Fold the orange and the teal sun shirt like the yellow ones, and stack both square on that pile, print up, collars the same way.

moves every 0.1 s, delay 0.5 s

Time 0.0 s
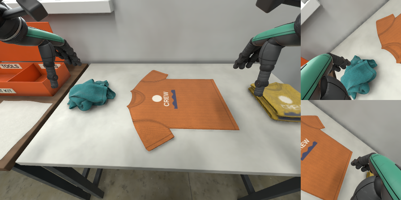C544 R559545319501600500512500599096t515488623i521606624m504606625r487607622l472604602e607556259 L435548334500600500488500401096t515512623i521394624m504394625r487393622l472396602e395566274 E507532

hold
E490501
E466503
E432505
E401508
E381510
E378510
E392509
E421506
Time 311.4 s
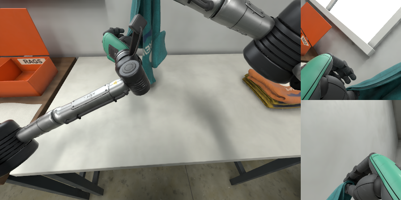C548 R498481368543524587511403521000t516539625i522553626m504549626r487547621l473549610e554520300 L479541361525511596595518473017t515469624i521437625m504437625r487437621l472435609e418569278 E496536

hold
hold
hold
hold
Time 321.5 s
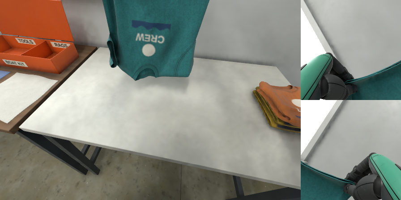C548 R541483358474564573490424564000t516539625i522553626m504548626r487547621l473549610e611529276 L477483358528563572488577437000t513460625i517447626m503451626r487453622l472451609e398518274 E496536

B497488511
hold
hold
hold
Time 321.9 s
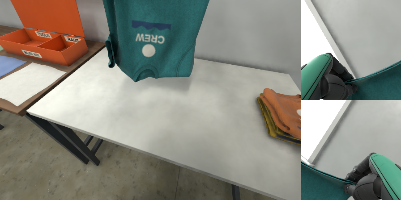C548 R541483358474564572490424564000t516539625i522553626m504548626r487547621l473549610e610529275 L477483358528563572488577437000t513460625i517447626m503451626r487453622l472451609e397518275 E496536

hold
hold
hold
hold
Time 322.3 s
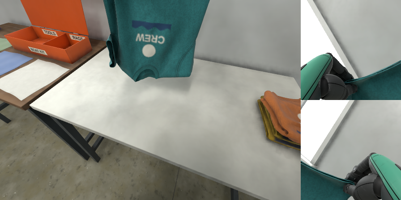C548 R541483358474564572490424564000t516539625i522553626m504548626r487547621l473549610e609529274 L477483358528563572488577437000t513460625i517447626m503451626r487453622l472451609e396518276 E496536

hold
hold
hold
hold
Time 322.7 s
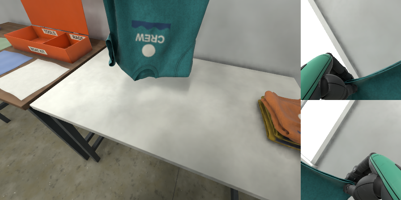C548 R541483358474564572490424564000t516539625i522553626m504548626r487547621l473549610e609529274 L477483358528563572488577437000t513460625i517447626m503451626r487453622l472451609e396518276 E496536

hold
hold
hold
hold
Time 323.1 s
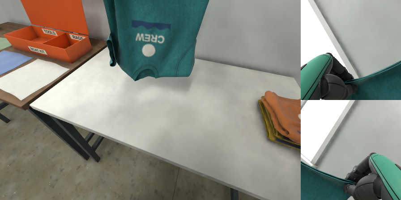C548 R541483358474564572490424564000t516539625i522553626m504548626r487547621l473549610e610529274 L476483358528563572489577437000t513460625i517447626m503451626r487453622l472451609e396518276 E496536

hold
hold
hold
hold
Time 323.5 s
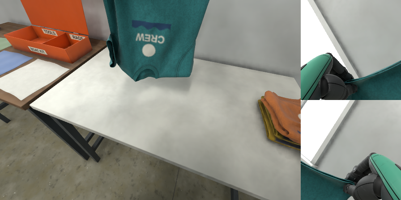C548 R541483358474564572490424564000t516539625i522553626m504548626r487547621l473549610e609529274 L476483358528563572489577437000t513460625i517447626m503451626r487453622l472451609e396518276 E496536

R501500498500499500500 L502501495
R503501496499498500500 L504502490
R504502495499498500500 L504501488499501500500
R504502495499498500500 L505501488
R504502495499498500500 L505502488499501501500
